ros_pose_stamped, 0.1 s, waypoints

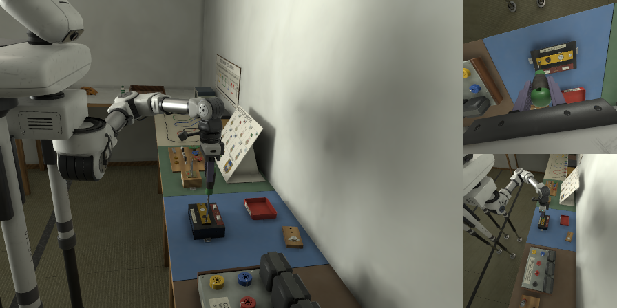R 593 108 225, 1 -2 -100, -10 99 -2, 31. Base. Camera 491 -907 709, 16 92 -37, 99 -14 7
pose: {position: {x: 0.5935, y: 0.1085, z: 0.2253}, orientation: {x: -0.051, y: 0.999, z: -0.008, w: 0.004}}
gripper: {position: 0.0312}
base: {forward: 0.0000, left: 0.0000, turn_left: 0.000}

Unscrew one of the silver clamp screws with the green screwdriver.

pose: {position: {x: 0.5895, y: 0.1090, z: 0.2233}, orientation: {x: -0.383, y: 0.924, z: -0.009, w: 0.004}}
gripper: {position: 0.0217}
base: {forward: -0.0004, left: 0.0000, turn_left: 0.000}
